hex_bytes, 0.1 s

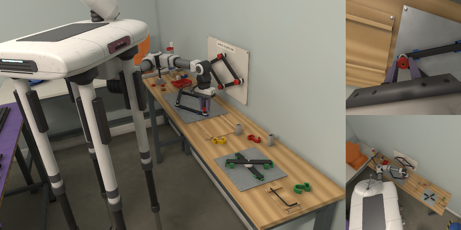R 113 672 1325, 0 100 -1, -73 1 68, 28. Base. Camera 723, -4 47 88, 100 9 0

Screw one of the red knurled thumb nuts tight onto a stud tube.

800801800815805ABEFF6800800800
